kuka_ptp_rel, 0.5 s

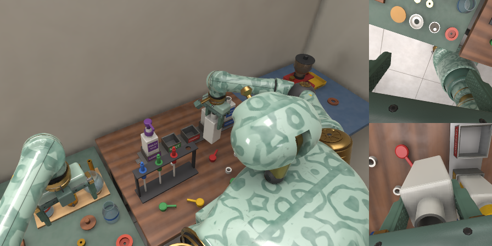R joints 80 49 -75 95 115 -112 -14, 517 -279 156, 0 0 -100, 100 7 0, 55. L joints 117 73 -88 120 152 -130 96, 388 339 329, 0 0 -100, -1 -100 0, 110. Torso joints 305. Base. Camera -65 345 993, 55 -44 -71, -61 -79 2

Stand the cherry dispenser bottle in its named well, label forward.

R: PTP_REL {A1 8.59, A2 -9.19, A3 -7.88, A4 -12.18, A5 2.90, A6 2.75, A7 52.72}
R: GRIP(52.2)
